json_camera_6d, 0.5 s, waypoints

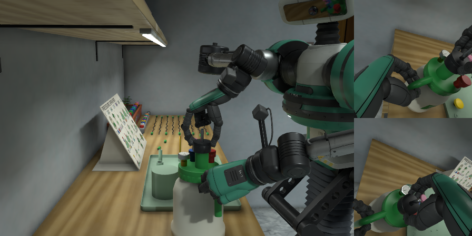R 62 56 792, 0 98 21, -91 -8 40, 38, tips 14 20 124, 24 73 125, 6 72 125, -10 42 60, -21 40 54. L 91 151 736, -5 40 91, 97 -20 14, 10, tips 15 -35 124, 24 -61 126, 6 -60 125, -10 -43 56, -22 -42 51. Base. Camera 474, 1 -98 -20
{"right": {"position": [0.062, 0.056, 0.792], "rotation": [-0.405, 0.192, -0.894, -0.914, -0.081, 0.397], "gripper": 0.038, "thumb": [0.014, 0.020, 0.124], "index": [0.024, 0.073, 0.125], "middle": [0.006, 0.072, 0.125], "ring": [-0.010, 0.042, 0.060], "little": [-0.021, 0.040, 0.054]}, "left": {"position": [0.091, 0.151, 0.736], "rotation": [-0.236, -0.894, 0.381, 0.970, -0.195, 0.142], "gripper": 0.010, "thumb": [0.015, -0.035, 0.124], "index": [0.024, -0.061, 0.126], "middle": [0.006, -0.060, 0.125], "ring": [-0.010, -0.043, 0.056], "little": [-0.022, -0.042, 0.051]}, "base": [0.000, 0.000, 0.000]}

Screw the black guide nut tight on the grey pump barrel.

{"right": {"position": [0.062, 0.056, 0.792], "rotation": [-0.405, 0.191, -0.894, -0.914, -0.081, 0.397], "gripper": 0.022, "thumb": [0.019, 0.037, 0.121], "index": [0.022, 0.065, 0.124], "middle": [0.006, 0.065, 0.123], "ring": [-0.010, 0.043, 0.056], "little": [-0.022, 0.041, 0.051]}, "left": {"position": [0.091, 0.150, 0.736], "rotation": [-0.235, -0.894, 0.381, 0.971, -0.196, 0.140], "gripper": 0.000, "thumb": [0.020, -0.066, 0.109], "index": [0.021, -0.044, 0.119], "middle": [0.005, -0.044, 0.117], "ring": [-0.011, -0.044, 0.055], "little": [-0.021, -0.041, 0.052]}, "base": [0.000, 0.000, 0.000]}
